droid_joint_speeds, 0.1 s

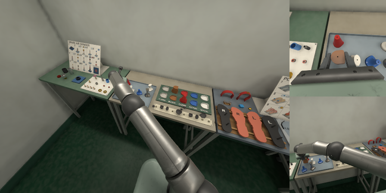R joints -59 70 -21 41 -9 44 52, 619 586 85, 59 9 -80, 16 -99 1, 43. Torso joints 539. Base. Camera 7 176 706, 63 22 -75, 33 -94 0

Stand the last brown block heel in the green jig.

[-0.01, -0.66, -0.06, 0.90, -0.04, -0.28, -0.08, 0.70, -0.001, 0.000, 0.000, 0.00]
